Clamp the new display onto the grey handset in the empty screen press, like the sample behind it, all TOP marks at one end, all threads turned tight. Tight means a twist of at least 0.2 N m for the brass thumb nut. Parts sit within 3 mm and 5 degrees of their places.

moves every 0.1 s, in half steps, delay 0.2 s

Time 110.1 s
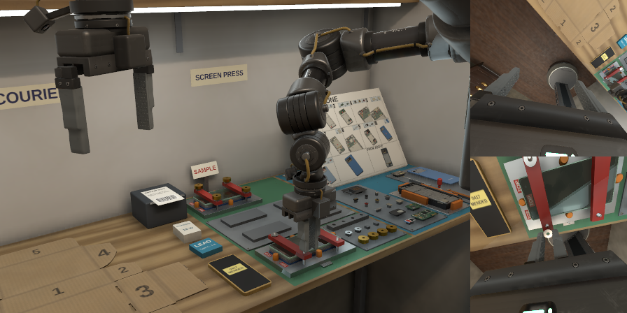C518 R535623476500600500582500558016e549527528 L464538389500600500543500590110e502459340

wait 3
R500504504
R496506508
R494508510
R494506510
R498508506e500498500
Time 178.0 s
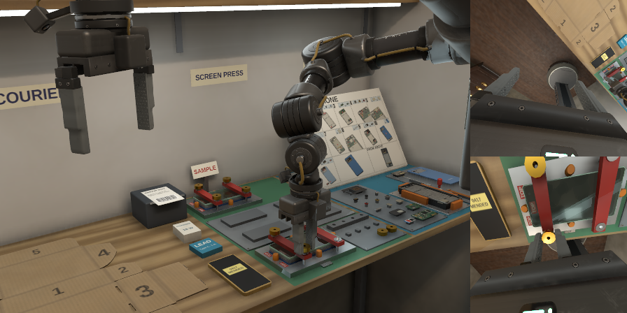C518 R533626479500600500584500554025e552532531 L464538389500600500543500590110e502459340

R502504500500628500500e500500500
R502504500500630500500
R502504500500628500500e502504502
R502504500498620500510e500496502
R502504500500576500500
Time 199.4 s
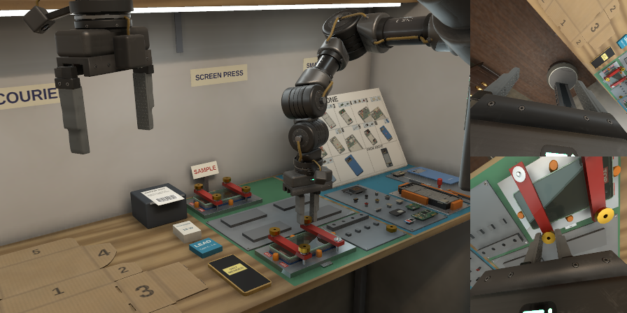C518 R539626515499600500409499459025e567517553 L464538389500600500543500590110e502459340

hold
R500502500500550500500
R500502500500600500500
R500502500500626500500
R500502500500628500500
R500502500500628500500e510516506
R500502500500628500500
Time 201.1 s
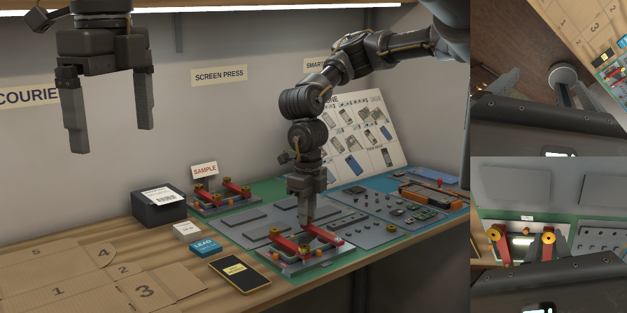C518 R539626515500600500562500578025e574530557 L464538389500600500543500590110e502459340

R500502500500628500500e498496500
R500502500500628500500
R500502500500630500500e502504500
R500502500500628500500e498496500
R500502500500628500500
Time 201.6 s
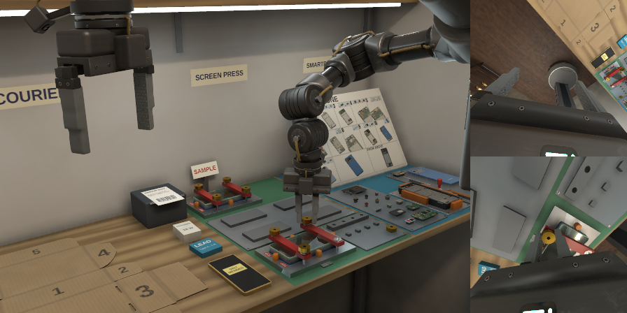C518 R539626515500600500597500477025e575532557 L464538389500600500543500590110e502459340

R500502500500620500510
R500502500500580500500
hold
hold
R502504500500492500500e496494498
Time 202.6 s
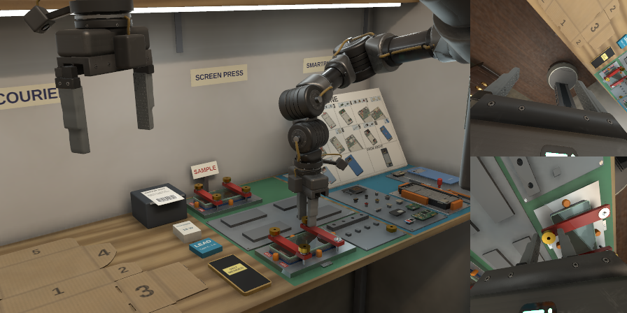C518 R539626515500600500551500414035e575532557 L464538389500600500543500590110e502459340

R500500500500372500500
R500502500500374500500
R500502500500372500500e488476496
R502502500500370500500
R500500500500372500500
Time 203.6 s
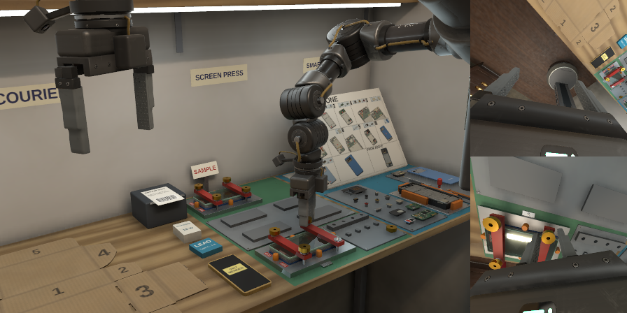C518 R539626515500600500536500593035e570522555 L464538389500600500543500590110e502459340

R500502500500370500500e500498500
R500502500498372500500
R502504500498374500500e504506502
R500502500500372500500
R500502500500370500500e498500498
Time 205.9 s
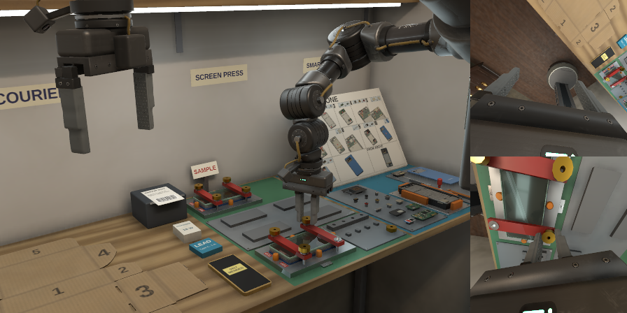C518 R539626515500600500422500562025e571524555 L464538389500600500543500590110e502459340

R500504500500630500500
R500504500500628500500
R500504500500628500500
R500504500500630500500e508516502
R500504500500628500500
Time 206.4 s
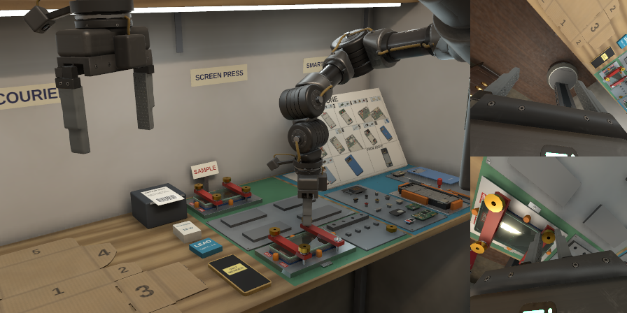C518 R539626515500600500523500597025e573529557 L464538389500600500543500590110e502459340

R500504500500628500500
R500504500500628500500e500500500
R500504500500626500500
R500504500500628500500e500502500
R500504502500630500500e498496500
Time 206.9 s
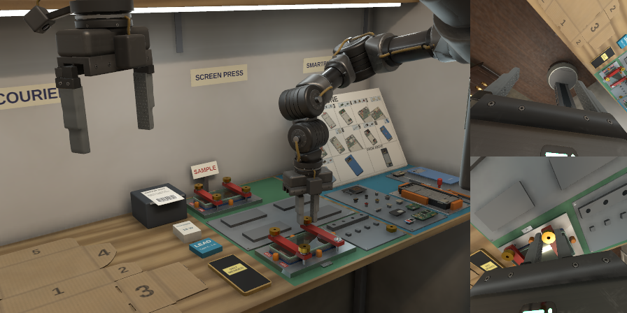C518 R539626515500600500597500523025e575532557 L464538389500600500543500590110e502459340

R500504500500628500500
R502504500500628498500e502506500
R502504500500630500500e498500498
R502504500500620500510
R502504500500576500500e500500500
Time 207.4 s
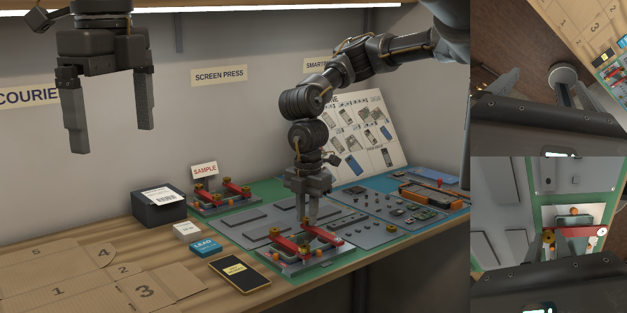C518 R539626515500600500562500422025e575532557 L464538389500600500543500590110e502459340

R500504500500532500500
hold
R500502500500492500500
R500502500500450500500
R500502500500404500500
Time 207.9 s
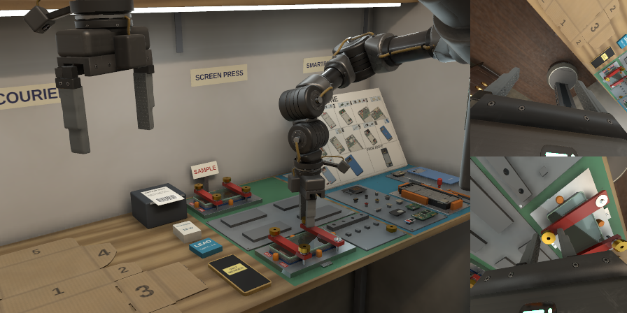C518 R539626515500600500521500402035e575532557 L464538389500600500543500590110e502459340

R500500500500378500500e492482498
R502500500500372500500
R502502500500372500500e488476496
R500504500500372500500
R498502500500372500500
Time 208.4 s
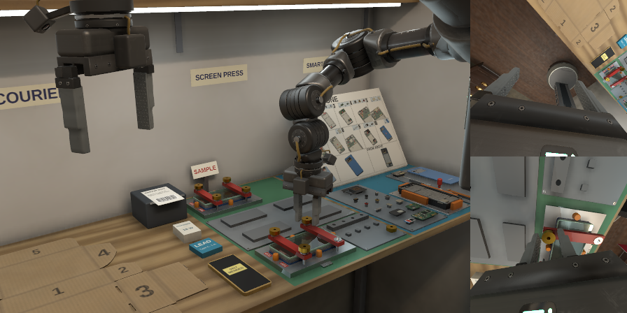C518 R539626515500600500589500454035e574529557 L464538389500600500543500590110e502459340

R500502500500372500500
R502502500500372500500e488476494
R500502500500372500500
R500500500500372500500
R500502500500372500500
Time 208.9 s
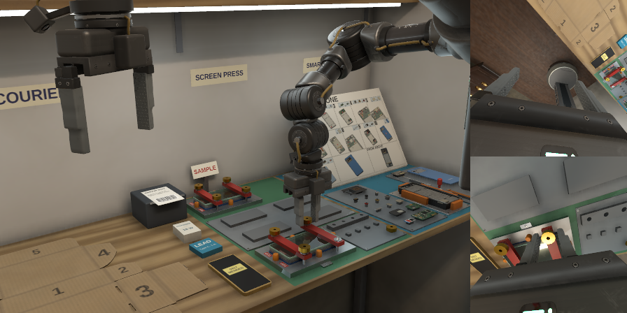C518 R539626515500600500580500560035e571524555 L464538389500600500543500590110e502459340

R500502500500372500500e488474494
R500502500500372500500e496492498
R500502500500372500500
R502502500500372500500
R500502500500372500500e502500502
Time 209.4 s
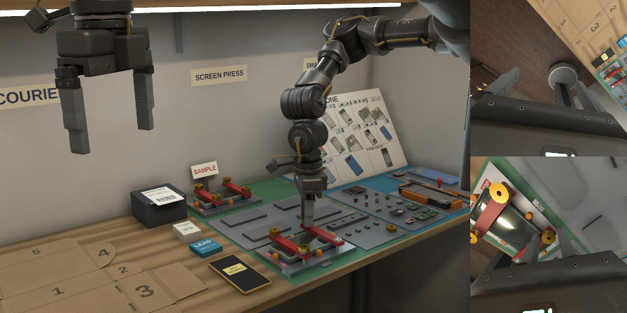C518 R539626515500600500492500600035e568519554 L464538389500600500543500590110e502459340

R500502500500372500500
R500504500500372500500e506504506
R500502500500372500500
R502502500500370500500
R500500500500380500485
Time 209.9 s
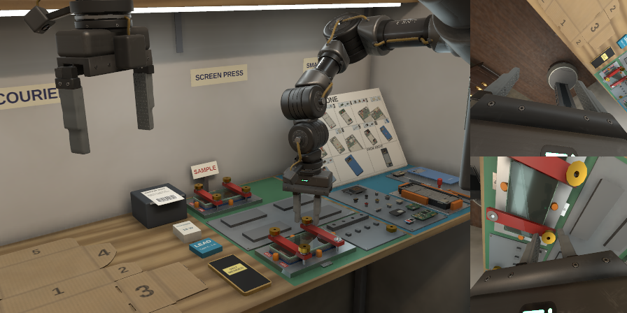C518 R539626515499600500403499525035e568519554 L464538389500600500543500590110e502459340

R500502500500422500500
hold
R500502500500494500500
hold
R500502500500500500493
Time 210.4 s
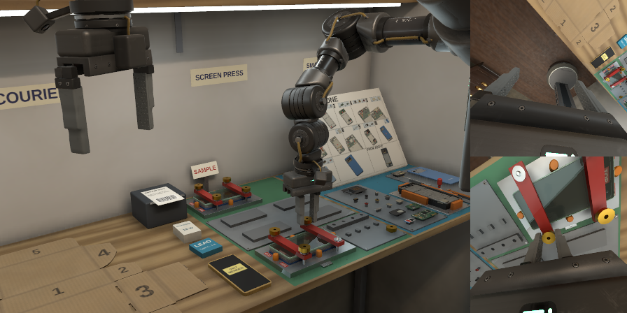C518 R539626515499600500409499458025e567517553 L464538389500600500543500590110e502459340

R500502500500500500504
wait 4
R500502500500548500500
R500502500500594500500
R500504500500620500500
R500504500498622500500
R500504500498622500500
R500504500500620500500
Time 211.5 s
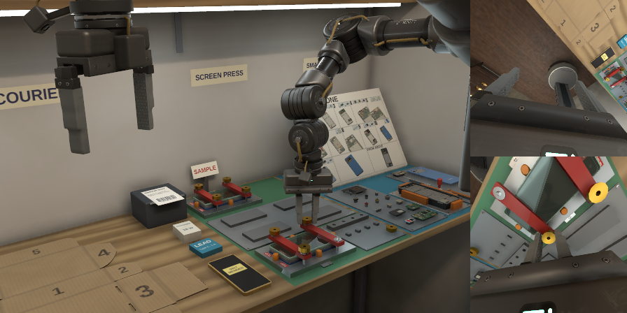C518 R539626515499600500400499508025e568520554 L464538389500600500543500590110e502459340

R500504500500622500500e508514504
R500504500500620500500
R500504500500622500500
R500504500500620500500
R500504500500622500500
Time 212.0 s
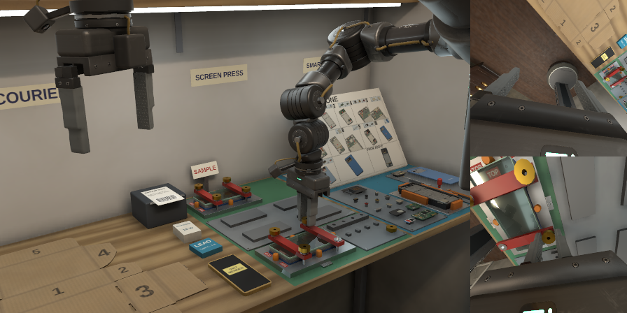C518 R539626515499600500459500591025e571524556 L464538389500600500543500590110e502459340

R500504500500620500500
R500504500500622500500e508518502
R500504500500622500500
R500504500500620500500
R500504500500622500500
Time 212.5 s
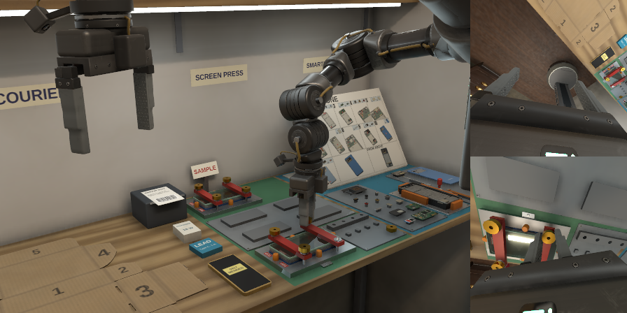C518 R539626515500600500559500580025e574530557 L464538389500600500543500590110e502459340

R500504500500622500500e502506500
R500504500500622500500e496490500
R500504500500620500500
R500504500500620500500e504504502
R500504500500620500500e500500500
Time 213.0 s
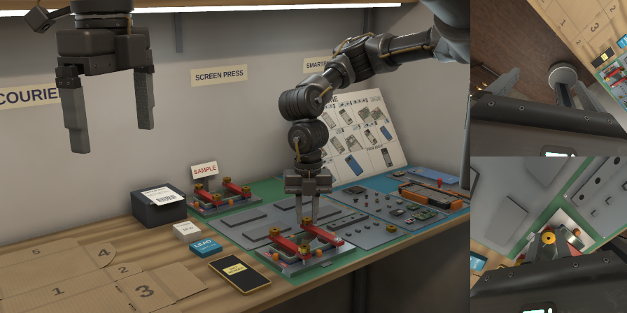C518 R539626515500600500599500487025e575532557 L464538389500600500543500590110e502459340

R500504500500620500500e500500500
R500504500500622500500
R500504500500622500500e502500502
R500504500500622500500e498494500
R500504500500614500500
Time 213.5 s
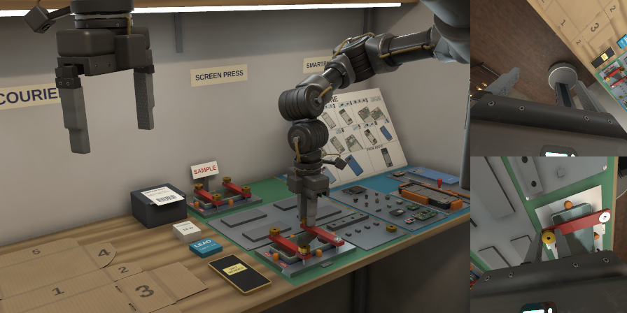C518 R539626515500600500548500412025e575533557 L464538389500600500543500590110e502459340

R500504500500574500500
R500504500500530500500
hold
hold
R500504500500500500510
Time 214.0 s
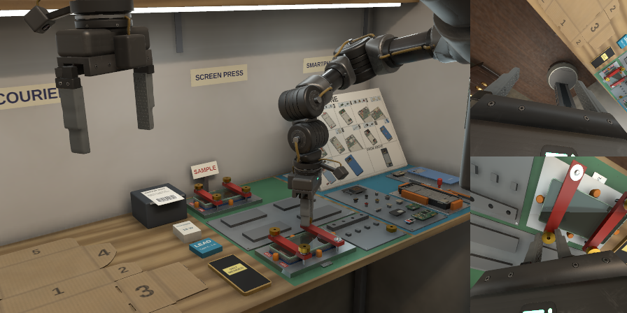C518 R539626515500600500464500407025e575533557 L464538389500600500543500590110e502459340

hold
hold
hold
R502500500
R504490500
R510480502500496500500
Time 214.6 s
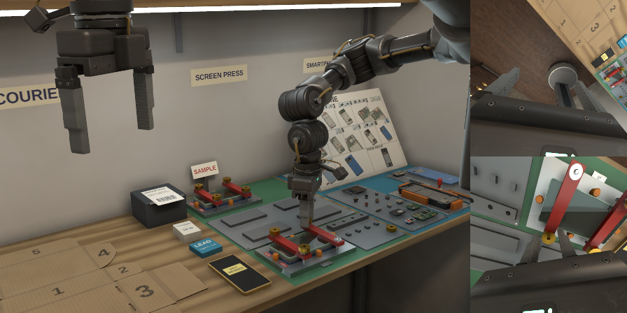C518 R539626515500600500464500407035e575534557 L464538389500600500543500590110e502459340

R534480503500484500503
R558488506500468500500
R570496508500442500500e537490527
R568502508500420500500e537490527
R562504506500408500500e533494521
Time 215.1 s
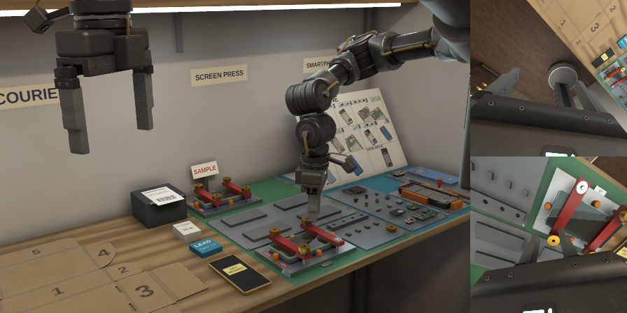C518 R545623516500600500474500403038e579531560 L464538389500600500543500590110e502459340

R556506506500404500500e533496519
R554508506500404500500
R556510506500404498500
R556510506500404498500
R554508506500404500500
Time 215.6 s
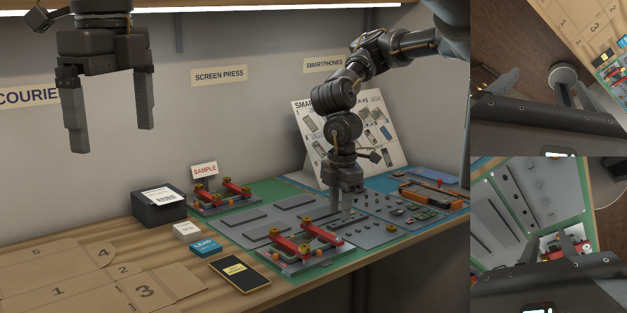C518 R559623517499600500542500409038e588530566 L464538389500600500543500590110e502459340

R554508506500404500500
R556510506500402500500e537504515
R556510506500402500500e537500515
R554508506500404500500
R556508508500410500500
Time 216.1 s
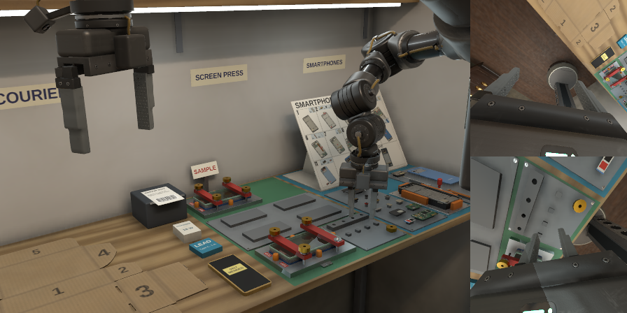C518 R575625519500600500598500479038e597531570 L464538389500600500543500590110e502459340

R558510506500418500500
R554510506500440500500
R546508506500460500500
R530506503500482500500
R516504501
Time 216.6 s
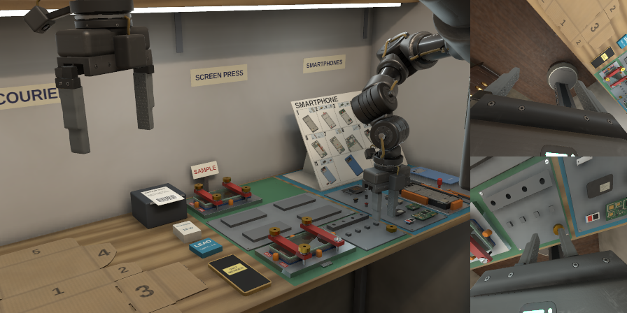C518 R589627521499600500587501550038e609533573 L464538389500600500543500590110e502459340

R506504500
hold
hold
hold
hold
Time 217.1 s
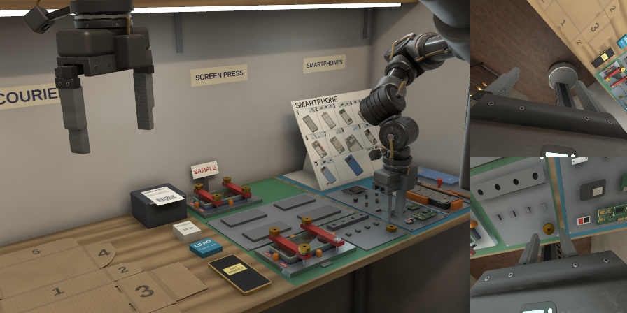C518 R593627521500600500582500557038e614534574 L464538389500600500543500590110e502459340

R500514500
R500526502
R500538502
R500540502
R500532502
R500518500500500500482
hold
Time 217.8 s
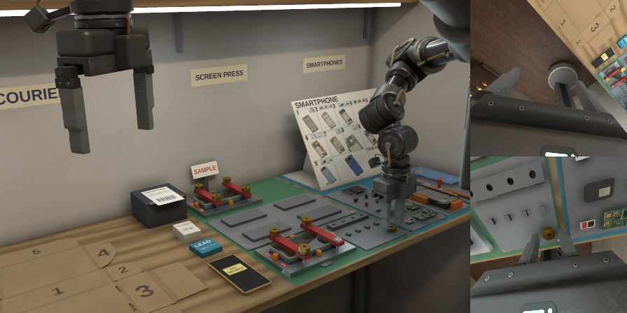C518 R593633522500600500582500557038e615538573 L464538389500600500543500590110e502459340

R500502498500498500500
R500502500
hold
hold
R500502500500500500493
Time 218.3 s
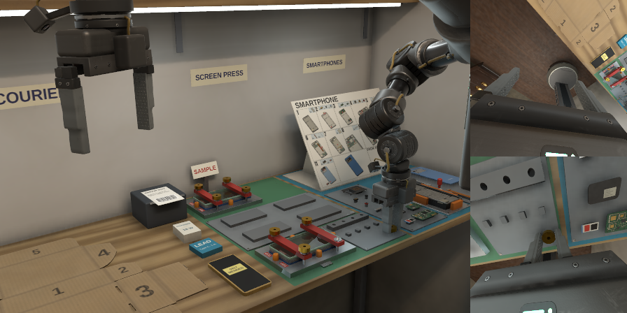C518 R593636522500600500582500557025e615539573 L464538389500600500543500590110e502459340

R500502500500500500504
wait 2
R500490500
R498476498500498500500
R488460492500484500500e468474499
R475456481500466500500e444470496
R465466475500438500500
R463480473500414498500
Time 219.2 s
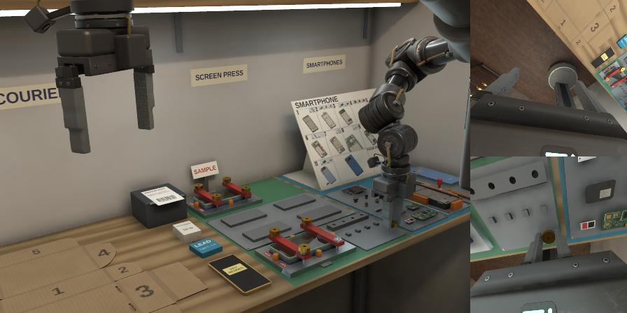C518 R592631521500600500580501561025e613536573 L464538389500600500543500590110e502459340

R465490475500402498500
R467494477500400500500
R469496477500400502500
R469496477500398502500e451494480
R469496477500398500500e441476480
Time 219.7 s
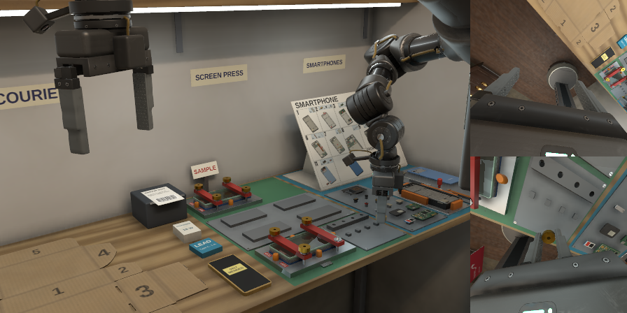C518 R583625515500600500520500598025e598534569 L464538389500600500543500590110e502459340

R467496477500398500500e445478478
R467496477500398500500e455486480
R469496479500400500500
R469496479500398500500
R471496477498396500500
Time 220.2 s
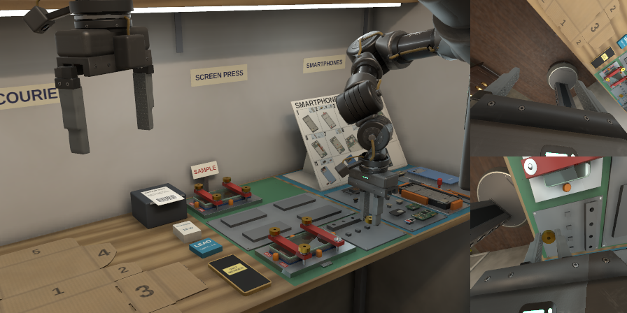C518 R575623509500600500436500577025e585531564 L464538389500600500543500590110e502459340

R469496477500398500500
R467496477500398500500e463492475
R465498475500398500500e459490471
R465498475500400500500e463492473
R461500471500406500500e461494469
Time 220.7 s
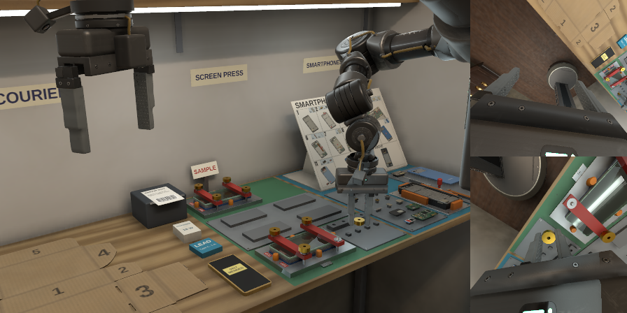C518 R567622503500600500400500498025e576530558 L464538389500600500543500590110e502459340

R457502468500418500500
R457506468500446500500
R461510473500474500500
R477512483
R490510494
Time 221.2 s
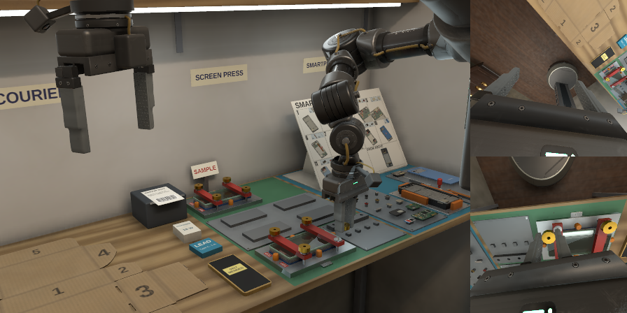C518 R557622496500600500427500431025e566529550 L464538389500600500543500590110e502459340

hold
hold
hold
hold
hold
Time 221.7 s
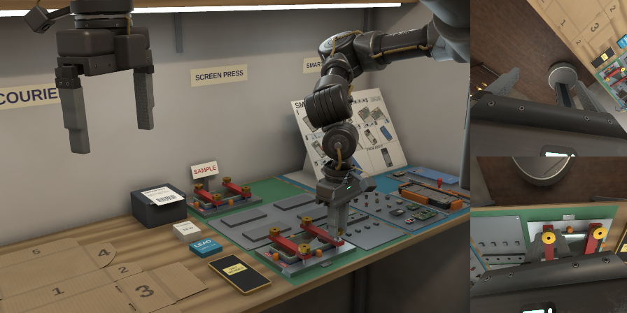C518 R554623494500600500430500429025e564530548 L464538389500600500543500590110e502459340

R500504500
R502506500
R502508500
R500510500
R500510500
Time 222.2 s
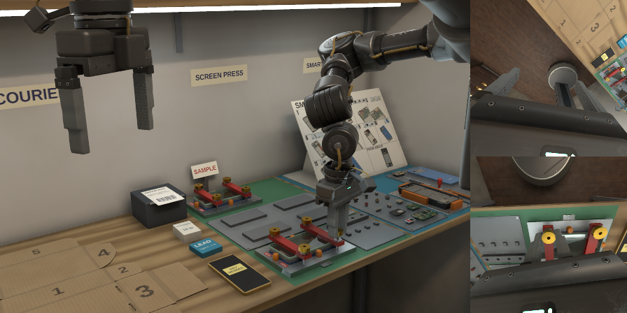C518 R554624493500600500430500429025e564530548 L464538389500600500543500590110e502459340

R500510500
R500508500
R500502500
hold
hold
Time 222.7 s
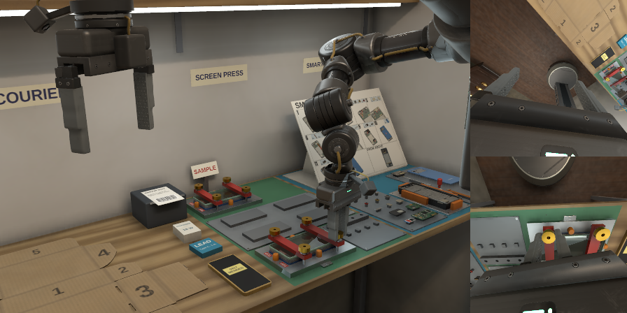C518 R554625494500600500430500429025e564532548 L464538389500600500543500590110e502459340

hold
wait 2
R500502500500550500500
R500502500500600500500e496492498
R500502502500626500500e494484498
R500502502500628500500
